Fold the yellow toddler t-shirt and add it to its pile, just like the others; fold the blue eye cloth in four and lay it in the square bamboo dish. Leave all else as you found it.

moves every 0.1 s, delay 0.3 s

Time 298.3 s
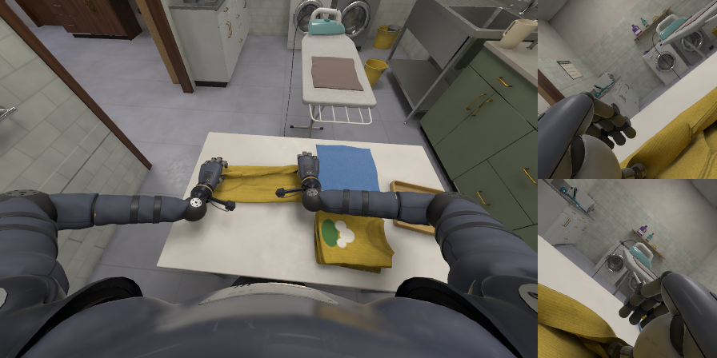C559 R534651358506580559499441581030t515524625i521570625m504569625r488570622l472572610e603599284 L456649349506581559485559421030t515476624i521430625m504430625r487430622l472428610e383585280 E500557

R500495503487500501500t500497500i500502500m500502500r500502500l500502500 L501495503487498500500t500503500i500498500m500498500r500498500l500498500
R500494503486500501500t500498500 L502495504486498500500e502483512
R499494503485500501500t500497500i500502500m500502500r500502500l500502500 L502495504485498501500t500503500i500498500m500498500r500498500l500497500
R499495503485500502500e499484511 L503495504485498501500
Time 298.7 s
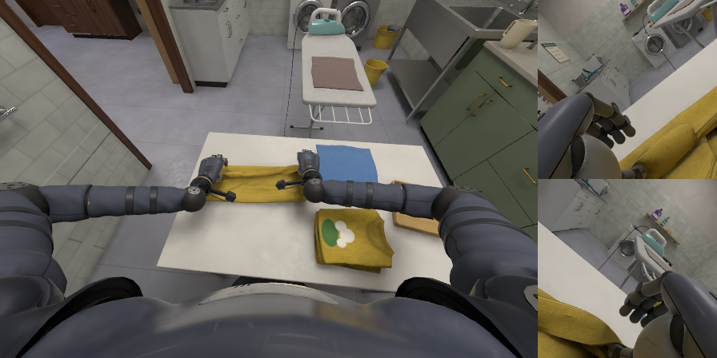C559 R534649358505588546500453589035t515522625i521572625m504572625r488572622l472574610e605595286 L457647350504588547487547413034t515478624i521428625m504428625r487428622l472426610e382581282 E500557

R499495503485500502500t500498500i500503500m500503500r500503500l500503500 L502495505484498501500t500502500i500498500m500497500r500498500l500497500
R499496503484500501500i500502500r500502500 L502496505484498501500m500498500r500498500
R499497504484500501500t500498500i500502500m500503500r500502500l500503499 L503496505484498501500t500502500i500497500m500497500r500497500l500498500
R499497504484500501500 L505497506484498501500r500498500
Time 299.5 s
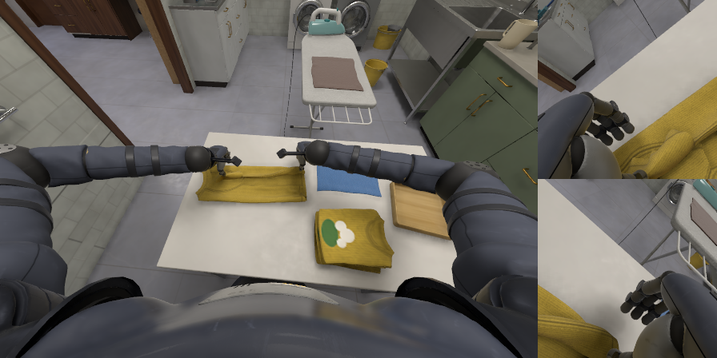C559 R533646359501600503501497600044t515518625i521576625m504577625r488577622l472580609e603584294 L459645352500600503492503400045t514483624i521423625m504423625r487423622l472421610e387568293 E500557

R499499503490500501500t501498500i500502500m500501500r500502500l500501500 L505499505489499501500t501501500m500499500
R500499503492500501500i500501500 L505499504491499501500m500499500
R499500502493500500500t500499500 L503499504494499501500
Re496496504 L502500502497499500500t500501500
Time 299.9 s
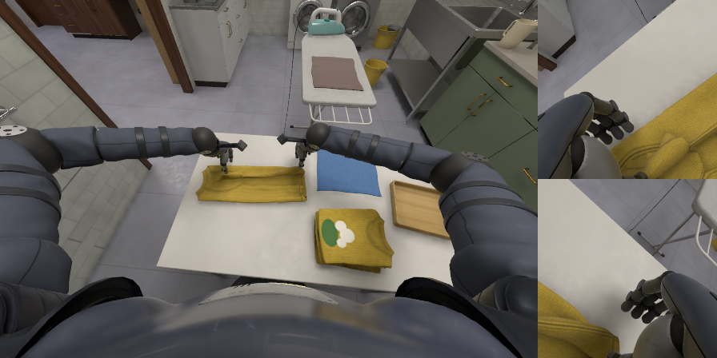C559 R533646360498599484501516599048t514515625i521578625m504578625r487579622l472581609e600581298 L461644354498599484494484401048t514484624i522421625m504422625r487421622l472419610e394564299 E500557

hold
hold
R501500500
hold
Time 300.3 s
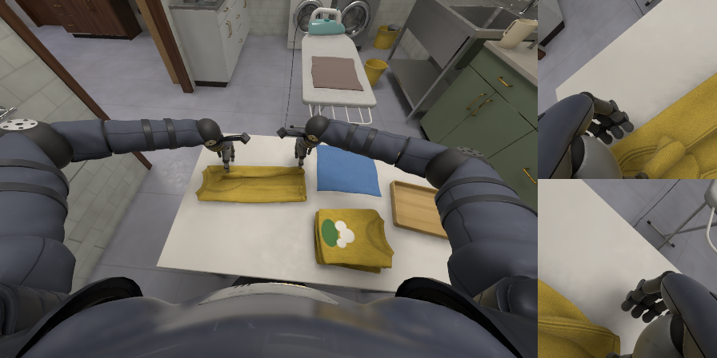C559 R532646360498597476501524597050t515514625i521579625m503579625r487580622l472582609e598580300 L462644355498597476495476403049t515485624i522421625m504421625r487421622l472419610e397563302 E500557

R500500500
R498501499 L501501500
R498501498 L501502499
R498501498 L501503499
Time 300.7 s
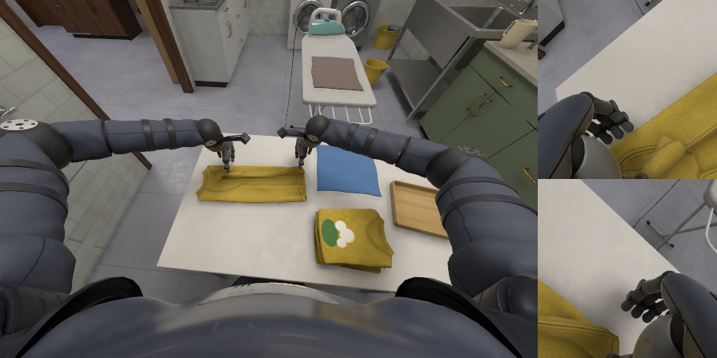C559 R532646361498597476501524597050t515514625i521579625m503579625r487580622l472582609e598579300 L462644355498597476495476403050t515486624i522421625m504421625r487421622l472419610e397563302 E500557

R498501498 L501503499
R498502497 L501503500
R498503497 L501504500
R498503496 L501504499
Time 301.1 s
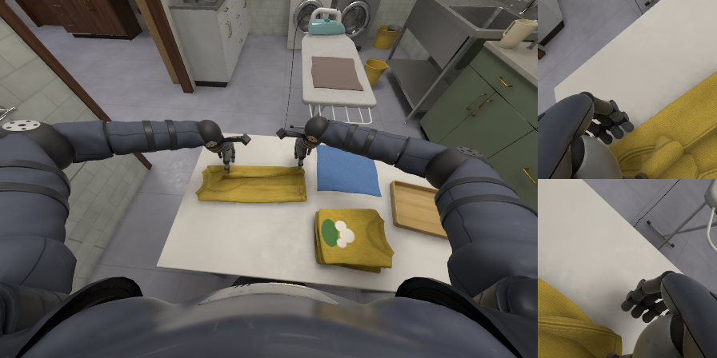C559 R532646360498597476501524597050t515514625i521579625m503579625r487580622l472582609e598580300 L463645355498597476495476403050t515486624i522421625m504421625r487421622l472419610e398563302 E500557

R498503496 L501505498
R499503495 L501505498
R499504494 L501506498
R499506493 L500507497
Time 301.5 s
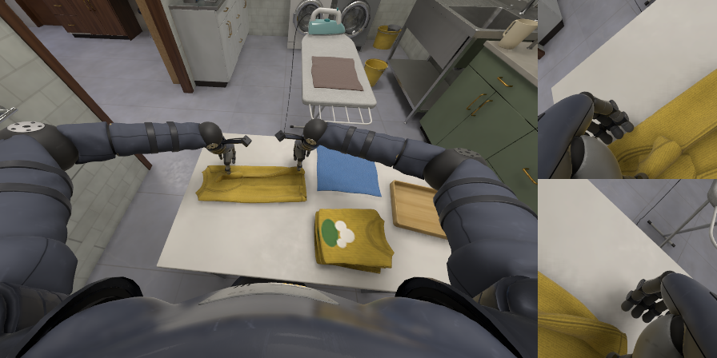C559 R531647358498597476501524597050t515514625i521579625m503579625r487580622l472582609e597580300 L463647354498597476495476403050t515486624i522421625m504421625r487421622l472419610e398564302 E500557

R500507493 L499508496
R500506492 L499507495
R500505492 L499505493
R501504492 L499503492
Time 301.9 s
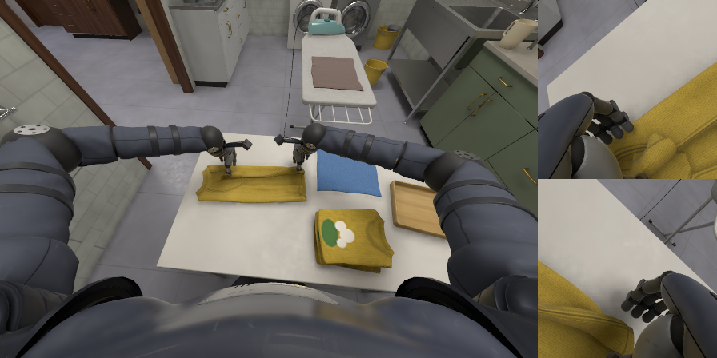C559 R530649356498597476501524597050t515514625i521579625m503579625r487580622l472582609e598581299 L463649353498597476495476403050t515486624i522421625m504421625r487421622l472419610e398566302 E500557

R501503492 L499502490e496496498
R500502492 L499501487e495497497
R500502492 L498500486
R500501492 L497500484
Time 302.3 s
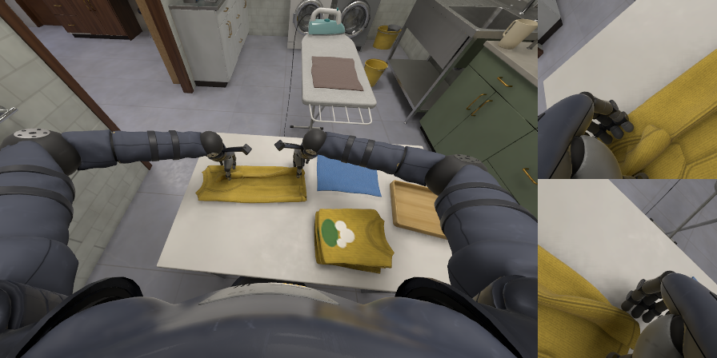C559 R531651353498597476501524597050t515514625i521579625m503579625r487580622l472582609e599583298 L463652350498597476495476403050t515486624i522421625m504421625r487421622l472419610e397567301 E500557

R500501492 L497500483
R500501492 L497501483
R500501491 L497501484
R500501492 L496500484
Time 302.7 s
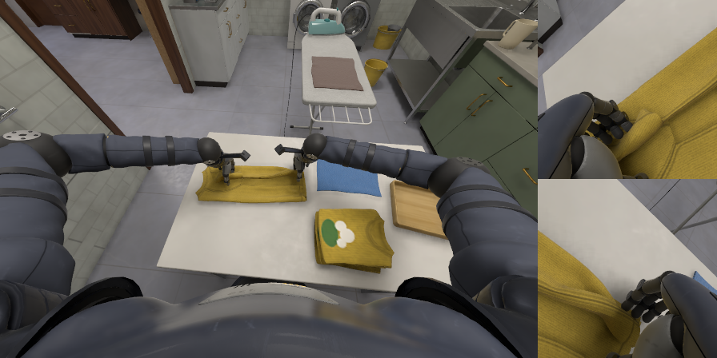C559 R530652349498597476501524597050t515514625i521579625m503579625r487580622l472582609e600584297 L462652344498597477495476403050t515486624i522421625m504421625r487421622l472419610e395567300 E500557

R500501492 L496500485499501500500
R500501492e503498499 L496501486499502500500
R500501492 L495501486
R500501493 L495501486500501500500
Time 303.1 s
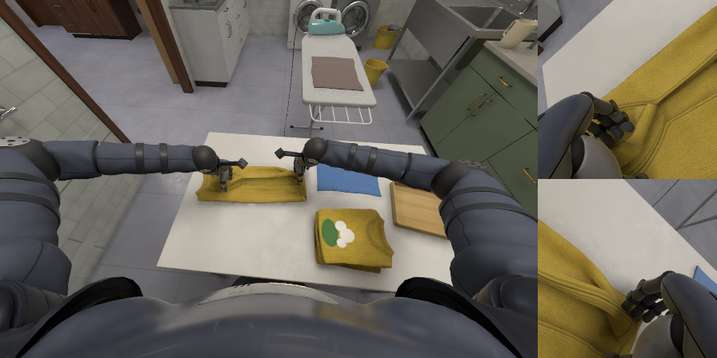C559 R530653346498597476501524597050t515514625i521579625m503579625r487580622l472582609e602584296 L460652337498597476495476403050t515486624i522421625m504421625r487421622l472419610e391567297 E500557

R500501493 L495501486500501499500e492497493
R500501493 L495501487500502499500
R500500493 L496501489
R500500494 L496501489499501500500
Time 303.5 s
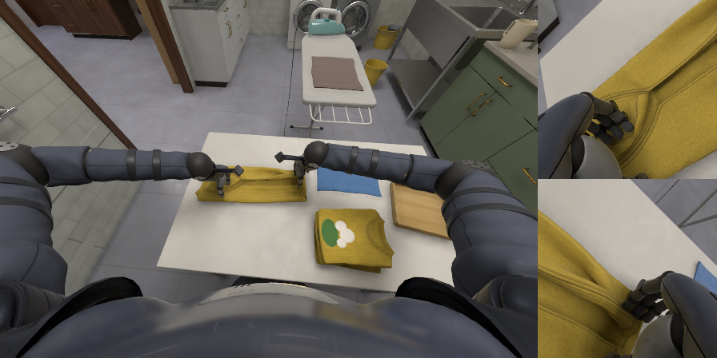C559 R530653343498597476501524597050t515514625i521579625m503579625r487580622l472582609e603584295 L458652331497597476493476403050t515486624i522421625m504421625r487421622l472419610e388567294 E500557

R500500495 L497500491
R500500495 L497500492500501500500
R500499495 L498499493
R500497495 L498497494
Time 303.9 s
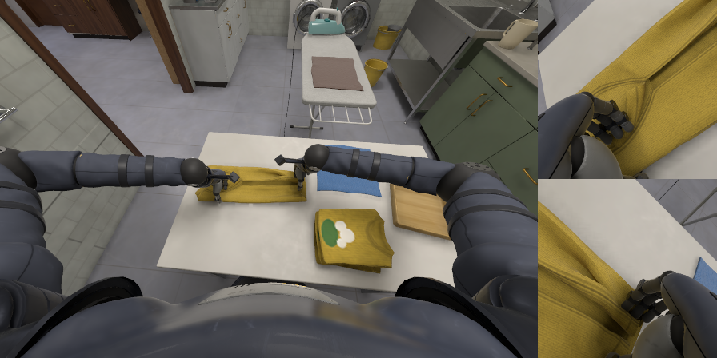C559 R530653340498597476501524597050t515514625i521579625m503579625r487580622l472582609e604584294 L457652326498597476491476403050t515486624i522421625m504421625r487421622l472419610e385567291 E500557

R500494496 L499494495
R500491496 L500491496
R500490497 L500490496
R500490497 L500490496
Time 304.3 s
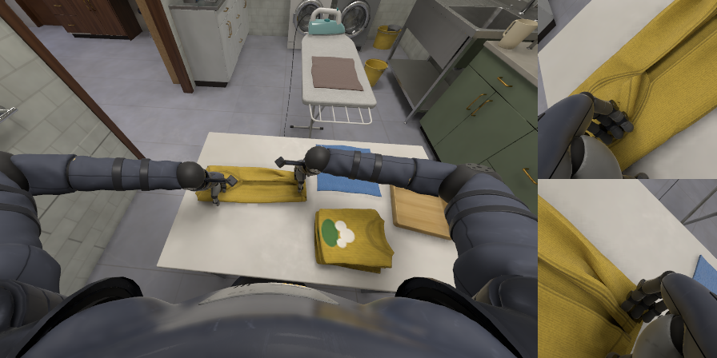C559 R530653338498597476501524597050t515514625i521579625m503579625r487580622l472582609e604584293 L456652324497597476490476403050t515486624i522421625m504421625r487421622l472419610e383567289 E500557

R499490497 L500490497
R499491498 L500490498
R500492498 L500491499
R500493498 L500493499
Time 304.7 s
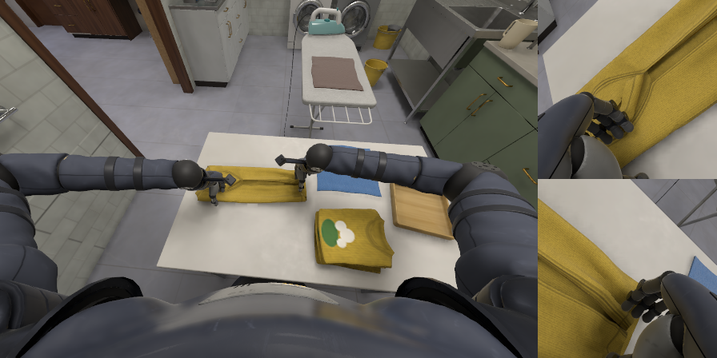C559 R530648336498597477501524597050t515514625i521579625m503579625r487580622l472582609e605583293 L456648322498597476490476403050t515486624i522421625m504421625r487421622l472419610e382565288 E500557

L500496499
hold
hold
R500499499500498501500 L503499503500503499500
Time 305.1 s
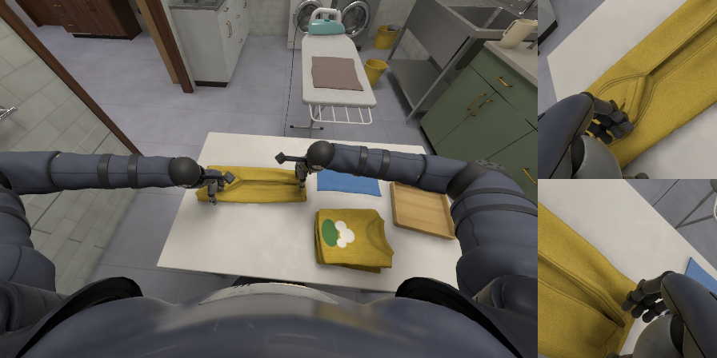C559 R530645336498597476501524597050t515514625i521579625m503579625r487580622l472582609e606582293 L455644321497597476490476403050t515486624i522421625m504421625r487421622l472419610e381563287 E500557

R500498497501496501500 L506498506501505499500
R501498495501495501500 L508497508501506499500
R501499494501494501500 L509497508501507499500
R501498494502493501500 L510497509501507498500e505494507
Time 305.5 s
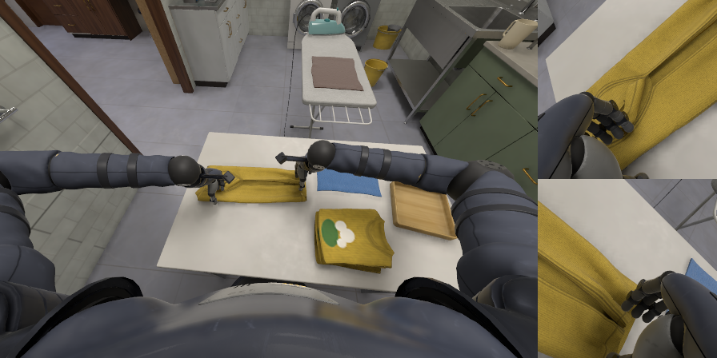C559 R530645335498597476499524597050t515514625i521579625m503579625r487580622l472582609e607582293 L456644322498597476487476404050t515486624i522421625m504421625r487421622l472419610e381563287 E500557

R500498493502493501500t500501500r500499500 L511497510501508498500t500499500m500501500e505495507
R501498493502492501500 L512496511501509498500e506497507
R501498493502491501500 L513497511502510498500e506498507
R501498493502490502500 L514496512502511498500
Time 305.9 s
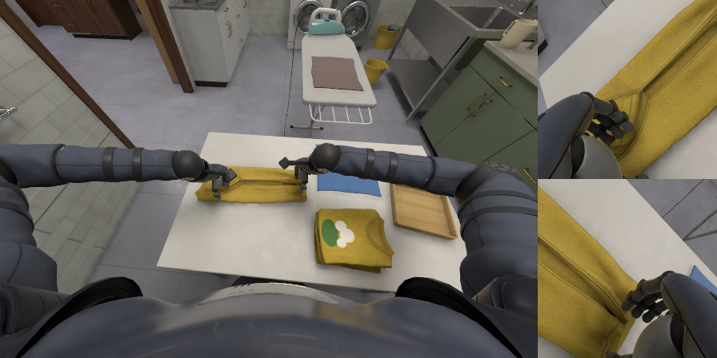C559 R530644333499598479490521597050t515514625i521579625m503579625r487580622l472582609e609581291 L460643326497598478477478405050t515486624i522421625m504421625r487421622l472419610e383562290 E500557

R501498492503490502500t500501500i500499500m501499500l500499500e509493494 L514496513502511498500t500499500i499501500r500501500l500501500
R500498492503490502500e508493494 L516496513502512497500
R500498493503489501500r500499500 L517497513502513497500
R500499493502488501500 L518498513502513497500
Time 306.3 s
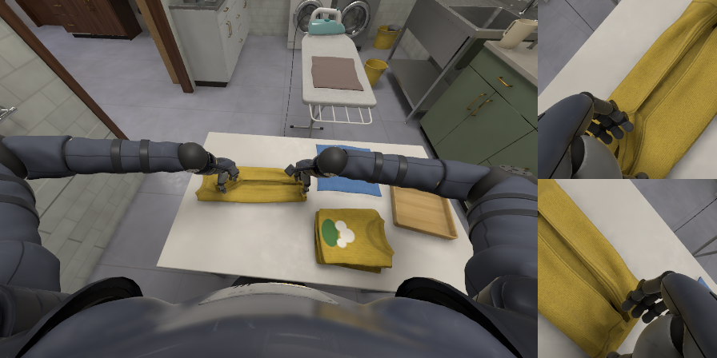C559 R531643330499598482476518595049t515515625i521579625m504579625r487579622l472582609e612580288 L466641331497598481462481409049t515485624i521421625m504422625r487421622l472419610e386561293 E500557

R501499494502488502500t500501500i500499500 L518498513502513497500t500499500
R501498495503488502500 L519498513502514497500m500501500
R501499495503488502500t500501500l500499500 L520498513502514497500m500501500
R500499496503487502500m500499500 L520498512503514497500i500501500
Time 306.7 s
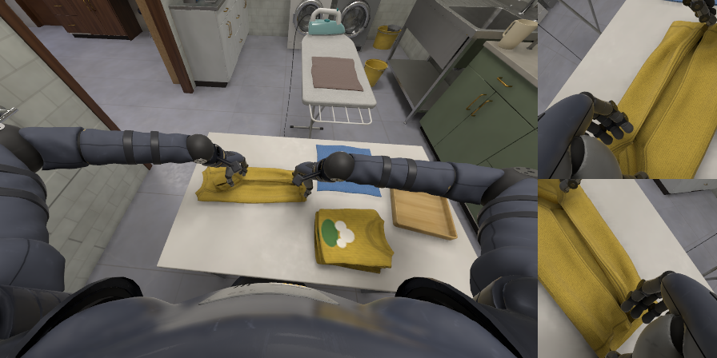C559 R531643327500599486460513591048t515516625i521578625m504578625r488578622l472581609e616578286 L474640337497599484445485418048t515484624i521422625m504422625r487421622l472420610e390560297 E500557

R500500498503487502500 L521499512503514497500
R499500499503487502500 L522500512503515497500
R499500500502487502500 L523501512502515498500
R499501500502487501500 L525502511502515498500e522501513
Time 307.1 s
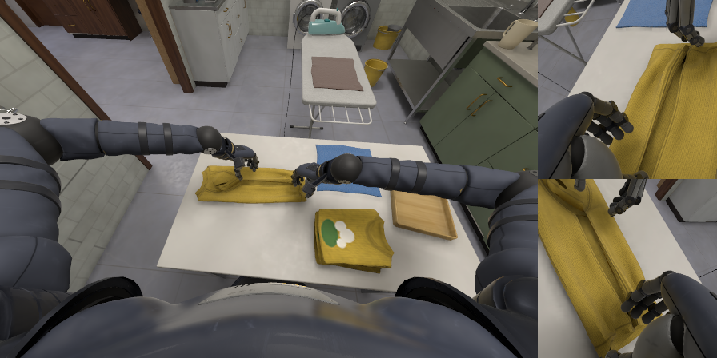C559 R531642325500600491443508582046t515516625i521578625m504578625r488578622l472580609e619576283 L482640342498599488428490431046t515484624i521422625m504422625r487422622l472420610e396559302 E500557

R499502501502487501500 L526502511503515498500
R498502501502486501500 L526502512503515498500
R497502500502486501500 L527503511503515498500
R497502500502487501500 L526504509503515498500
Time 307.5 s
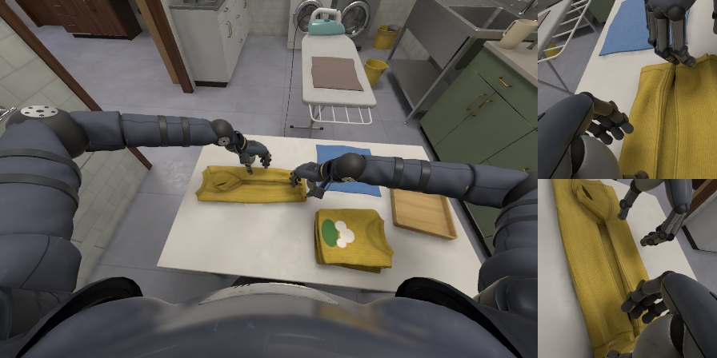C559 R530643325499600494428504569046t515516625i521578625m504577625r488578622l472580609e620574282 L493640347499600491414494449046t515484624i521423625m504422625r487422622l472420610e405560307 E500557

R498503501502487501500 L525504508503515498500
R498503500502487501500e497493506 L524504507503515498500
R497503500502487501500 L523504505503514498500
R497503500502487501500 L520504503503514498500
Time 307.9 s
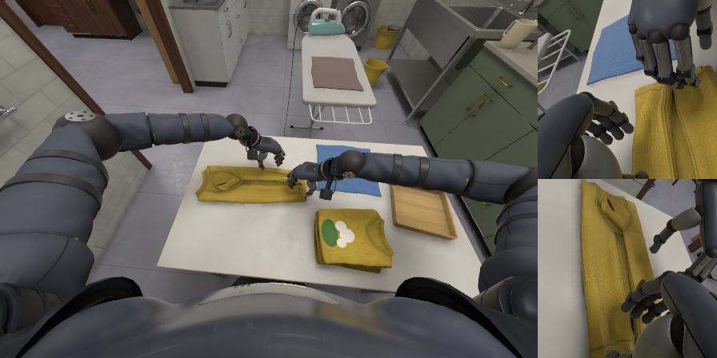C559 R529644326499600497415501553046t515516625i521578625m504577625r488578622l472580609e620572283 L504641352500600495405499469046t515484624i521423625m504422625r487422622l472420610e415565311 E500557

R498503500502488501500 L518504501503513499500
R499503500501492501500 L516504500502510499500
R499503500500496500500 L515504499501506499500
R499504500 L513505499e513502502
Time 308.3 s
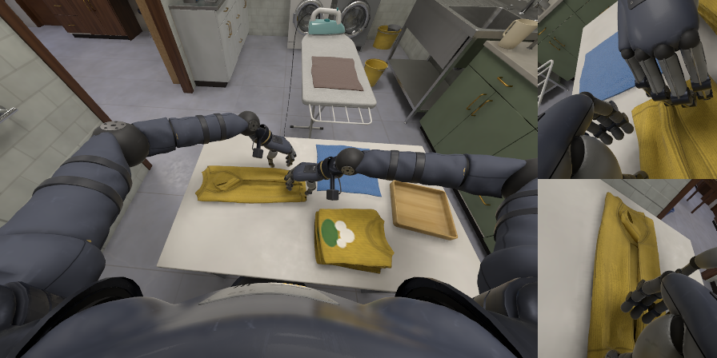C559 R528645326498600500407498536046t515516625i521578625m504577625r488578622l472580609e619570285 L514643354502600499401502490046t515484624i521423625m504422625r487422622l472420610e425573313 E500557

R499504501 L512505498500502500500
R499504501501500500500 L510505499
R499504500 L510505498500501500500
R500504500 L509505499500501500500
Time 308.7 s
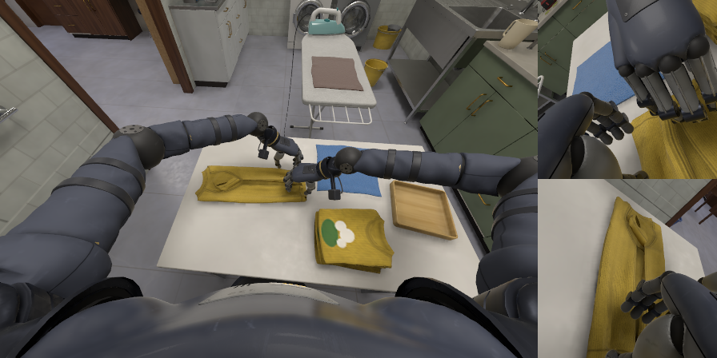C559 R528647326498600500405498531046t515516625i521578625m504577625r488578622l472580609e618570286 L520645354503600500400503498046t515484624i521423625m504422625r487422622l472420610e431575313 E500557

R500504500 L509505499500502500500
R499504500 L507505499
R499504501 L507504498500501500500
R500503501 L505504499501501500500
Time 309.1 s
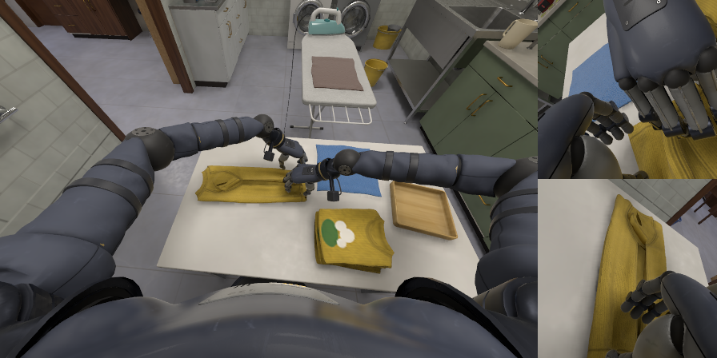C559 R528648327498600501405497531046t515516625i521578625m504577625r488578622l472580609e617571287 L524647353503600499400503500046t515484624i521423625m504422625r487422622l472420610e436577313 E500557

R500503500 L505504498
R500502500 L504504499500501500500
R500502500 L503503499
hold
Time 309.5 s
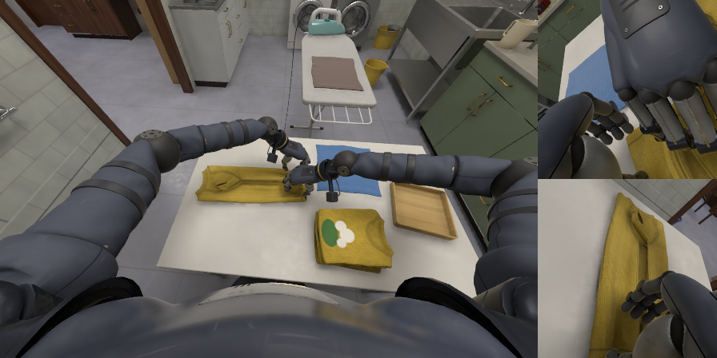C559 R527650327498600501405497530046t515516625i521578625m504577625r488578622l472580609e617572287 L527649353503600500400503502046t515484624i521423625m504422625r487422622l472420610e440579313 E500557

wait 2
R499501500 L500501500
R499503500 L500503500
R499504500 L500504500
R499505500 L500505500
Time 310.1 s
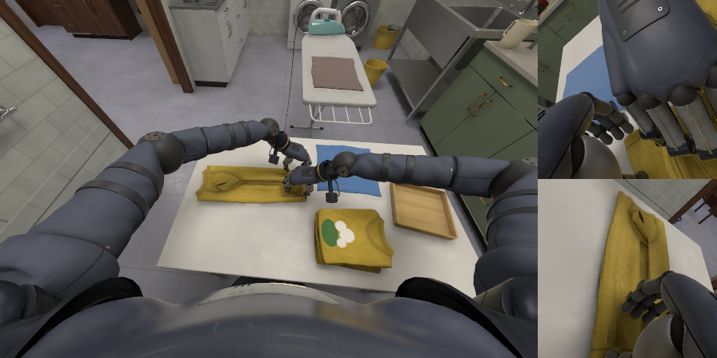C559 R527651327498600501405497530046t515516625i521578625m504577625r488578622l472580609e617572287 L528650352503600500400503503046t515484624i521423625m504422625r487422622l472420610e441580313 E500557

R499506500 L500506500
R498507500 L500507500
R498507500 L500507500
R498507500 L500506499
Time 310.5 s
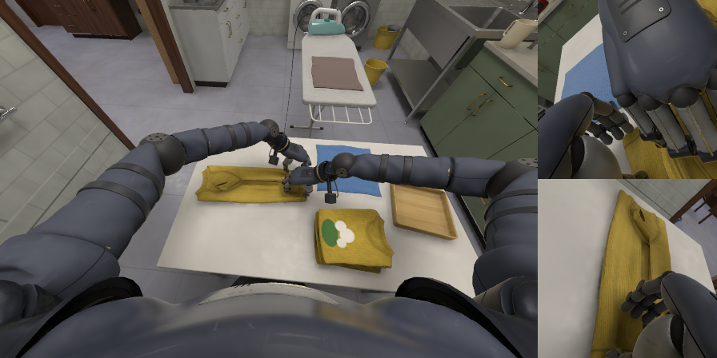C559 R527652327498600501405497530046t515516625i521578625m504577625r488578622l472580609e616573287 L528652352503600500400503503046t515484624i521423625m504422625r487422622l472420610e442581312 E500557

R499506500 L500506500
R499505500 L500506500
R499505500 L500505500
R499504500 L500504500
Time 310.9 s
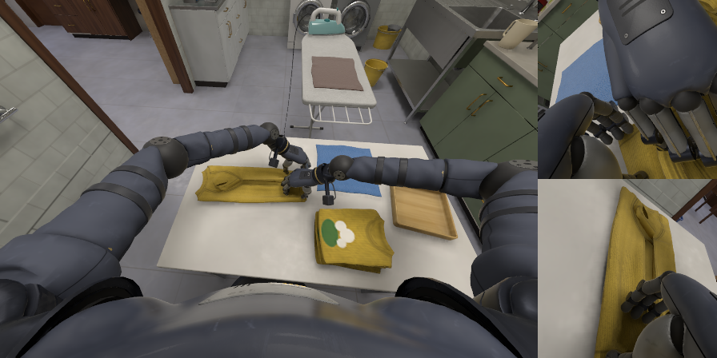C559 R526655327498600501405498530046t515516625i521578625m504577625r488578622l472580609e615575288 L528655352503600500400503503046t515484624i521423625m504422625r487422622l472420610e442583312 E500557

hold
hold
Rm499500500 Li501500500
R500503500500500500500
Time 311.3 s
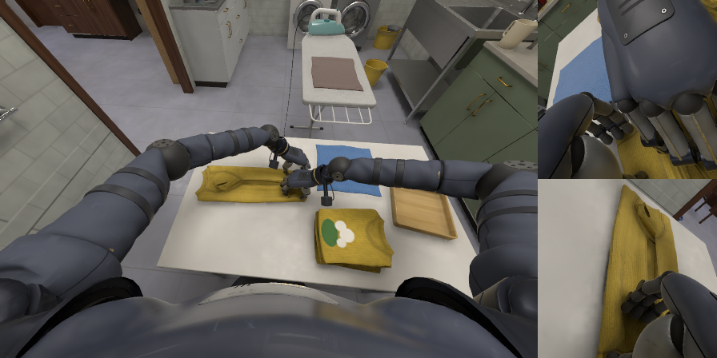C559 R526657328498600501405498531047t515516624i521577625m504577625r488578622l472580609e614576289 L528657353503600500400503503046t515484624i521423625m504422625r487422622l472420610e443584312 E500557

Rm499501500
Rm500501500
Li500499500
hold
Rt500502500i500499500r500495500l500495500 Lt500499500i500501500r500505500l500504500
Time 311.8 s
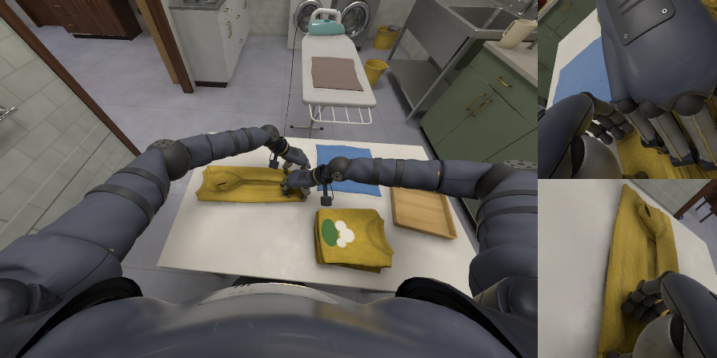C559 R526657328498600501405498531047t515516624i521577625m504577625r488578622l472580609e614576289 L528657353503600500400503503046t515484624i521423625m504423625r487422622l472420610e444584312 E500557

Rt500507499i500496500m500498500r500493500l500494500 L498502500t500493500i500504500m500502500r500507500l500507500
R499503500t501514498i500493499m500496499 Lt501486498i500507499m500504499
R498503501t502523495i500489498m500494499l500497500 L498502500t502478495i499511498m500506499
R498503501t502524494i500487497m500492498r500497500l500497500 L498502500t502477494i499512498m500508499r500503500l500503500
Rt501516496m500493499r500496500l501496500 L498501501t501486496r500504500l500504500
R499501500t500505499i500494499m500495500r500495500l501495500 L498500500t500495500i500506500m500505500r500506500l500506500
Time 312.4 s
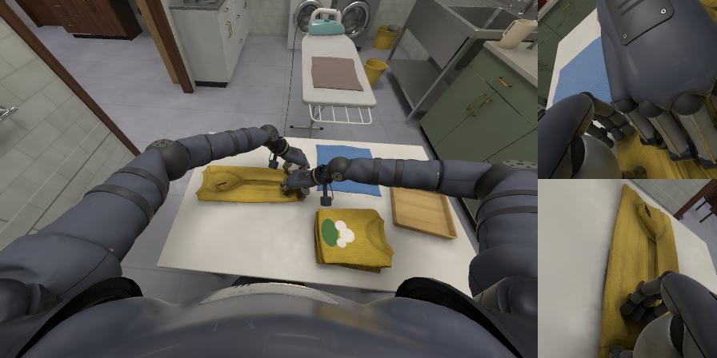C559 R525657328498600501405498531034t515525623i521572625m504574625r488572622l472574609e614576289 L528657353503600500400503503033t515475623i521428625m504426625r487428622l472426610e443584312 E500557

R499501500t500498502i500497501r500495500l500494500 L498500500t499503502i500502500r500506500l500506500
R498501500t500496502i500498501m500498501r500495500l500495500 L498500500t499504502m500503500r500505500l500505500
Rt500496502i500499501r500496500l500496500 L498501501t499506502i500500501r500504500l501504499
R499502500t499496502m500498501r500496500l500497500 L498501500m500501501
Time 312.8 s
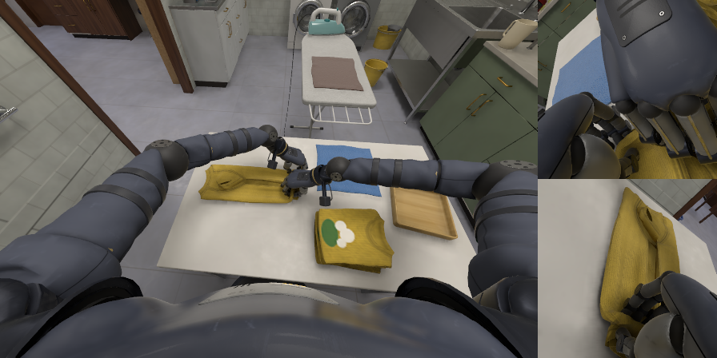C559 R525657328498600501405498531009t516541620i521563623m504567624r488567622l473569609e613576289 L527657352503600500400503503008t517459620i520438624m504433624r487433622l472431610e442584311 E500557

R498502500t499496502r500497500l500497500 L498501500t499504502r500502500l500502500
Rt500500501i500499500m500498500r500497500 L498501500t500499500i500502499m500502500r500502500l500502500
R499502500l500498500 L498501500t500497500m500503500r500502500
R499502501t500504499i500497500m500498500r500498500l500498500 L498501501t501494498i500504499m500503499
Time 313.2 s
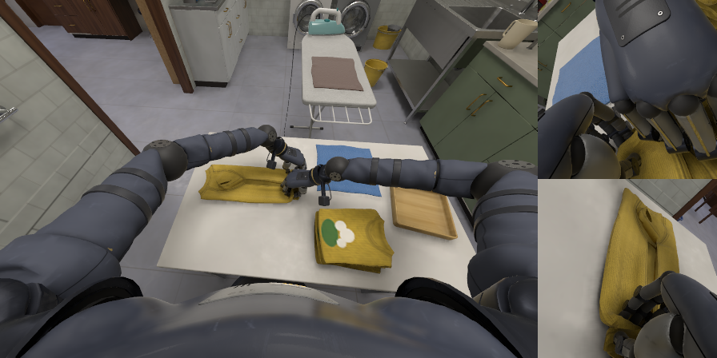C559 R524657328498600501405497531011t516537622i521561624m504564624r488562622l472564609e613577289 L526657352503600500400503503013t516464622i520438625m504435625r487438622l473436609e442584311 E500557

Rt501506498i500496499m500497500r500498500l500498500 L498501501t501491497i500506499m500504499r500501500l500501500
R498502500t501510497i500494498m500496499 L498501501t501487495i500508498m500505498r500501500
R498502500t501512496i499493498m500496499r500498500l500499500 L498501500t501486495i500509498m500505499r500501500l500501500
R498502500t502516494i499491497m500495498l500499500 L498501500t502484493i500510496m500505498r500502500l500502500
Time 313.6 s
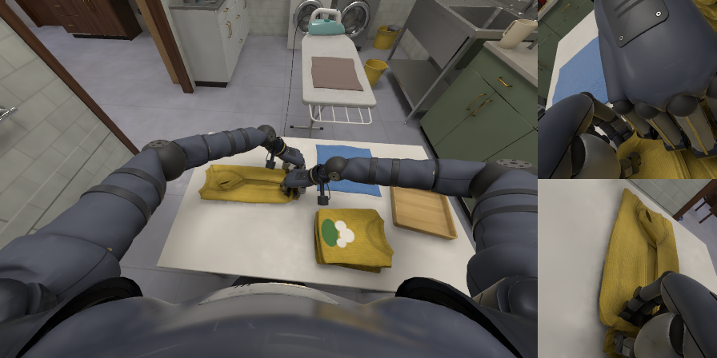C559 R523657328498600501405498531009t515537622i521560625m504562624r488559622l472561609e613577290 L526657353503600500400503503007t516461622i520440624m504438624r487440622l473438609e441584311 E500557

Rt502518492i499489496m500494498l500499500 L498501500t502483493i500512496m500505499e498497501
R498502501t503520491i500488495m501494498r500498500l500498500e498498503 L498501500t502482492i499513495m500506498r500502500l500502500
Rt503520491i500487495m501494498 L498501501r500502500l500502500
R498502501t503520491 L498501501t502481491i499514495m501507498r500502500l500502500
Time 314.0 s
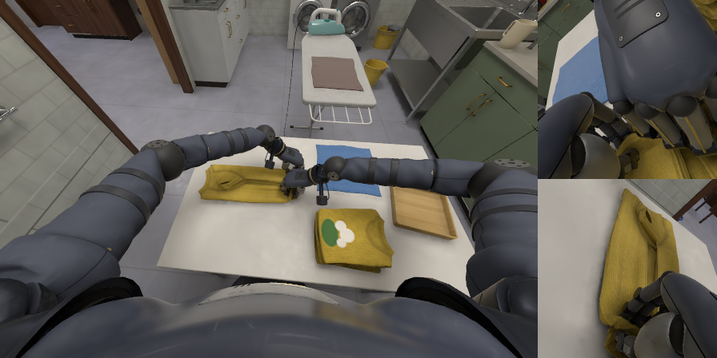C559 R523657328498600501405498531004t515540622i520559624m504560624r487557622l472559609e612577290 L525657353503600500400503503002t516458621i521441624m504440624r487442622l473440609e440584311 E500557

R498502500t503521491m500494498 L497501500
Rr500499499l500499500 L498501500i500515495r500501500l500501500
R499502500i499486495m500493497r500498499 Lm500507497r500501500l500501500
Rt502521490i499485495l500499500 Lt502480491r500501500l500501500
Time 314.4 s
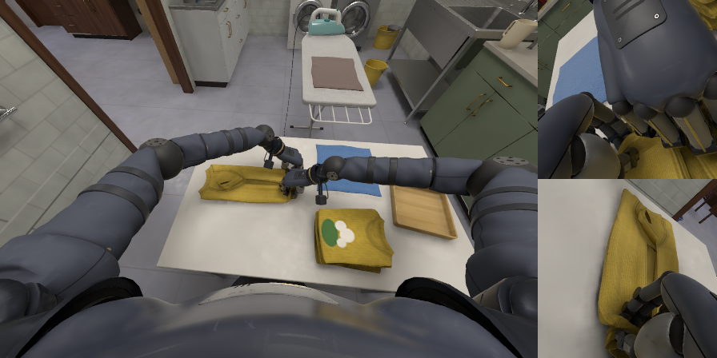C559 R522657329498600501405498531003t516541622i521558624m504559624r487556622l472558609e612576291 L524657353503600500400503503001t516457621i520441624m504441624r487444622l472442609e440583312 E500557

Li500515494r500501500l500501500
Rt503522490l500499500 Lr500501500
Rm500493498r500498500 Lt502479490i500516494m501508497r500501500l500501500
Ri499485494
Rm501492497l500499500
Rt503523489m501492497 Li498516494
Ri499484494 Lr500501500
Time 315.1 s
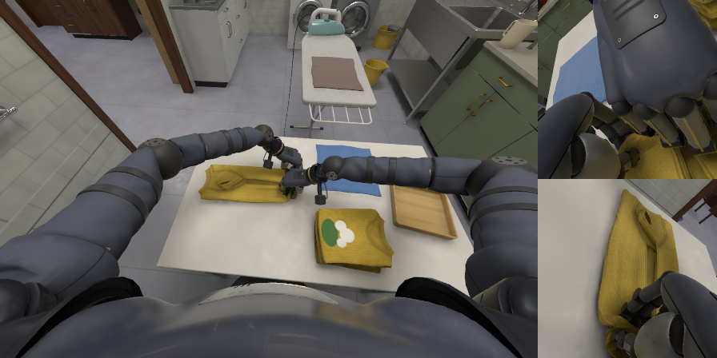C559 R522657329498600501405497531003t516541622i521558625m504558625r487555622l472556609e611576291 L524657353503600500400503503001t517457622i522441625m504442625r487447622l472445609e439583312 E500557

R500500500 L500499500500500499500
R500494500499500499500r500498500 L499493500500500498500l500501500
R499487500499500498500t503524489l500499500 L498487500500501498500t502478490
R497484500499500498500 L498483501500501497500m500508497
R496484500500500498500m500492497 L497483500500500497500i499517494
R495485500500500498500 L496485500500500497500
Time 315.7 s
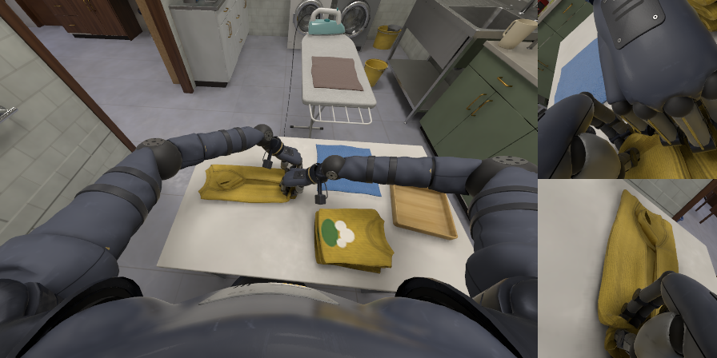C559 R522656328498600501405498530002t516540622i521558625m504557625r487554622l472555609e611576291 L524656352504600500400504503001t516458622i521441625m505442625r487447622l472445609e438583312 E500557

R495485500500500497500t503525489i499483494 L494485501499500497500m500509496r500501500l500501500
R494486500r500498499 L494486500499500497500t502477489i500518493
R493486500499500498500i499483493m501492496l501499500 L493486500500500497500
R492486500499499498500t503526488i499482493m501491496r501497499 L492486500500500497500e488493500
